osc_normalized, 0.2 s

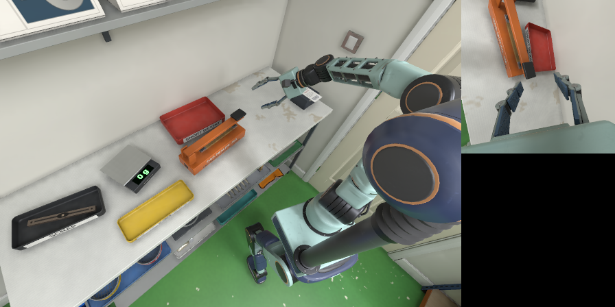R 544 59 273, 48 52 -71, 65 34 68, 80. Base. Camera -80 453 873, 52 -23 -82, -32 -94 6

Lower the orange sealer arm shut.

done
